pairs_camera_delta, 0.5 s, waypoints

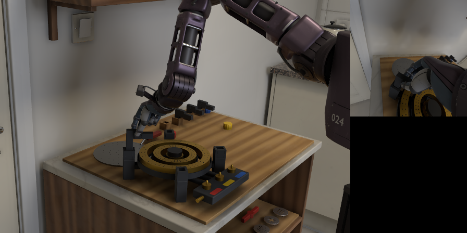R -101 40 1237, -44 86 25, -20 -37 91, 9, tips 13 28 105, 20 50 105, 4 48 104, -9 36 47, -18 35 43. Base. Camera 613, 5 -94 -34

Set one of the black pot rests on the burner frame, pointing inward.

position x=+1 y=+6 z=+2 rotation rx=+0.0 ry=-0.5 rz=-0.2 grip=-9 thumb thumb_x=+0 thumb_y=+20 thumb_z=-8 index index_x=-1 index_y=-8 index_z=-3 middle middle_x=+0 middle_y=-11 middle_z=-6 ring ring_x=+0 ring_y=-1 ring_z=+0 little little_x=+0 little_y=+0 little_z=+0 | base forward=+0 left=+0 turn_left=+0.0
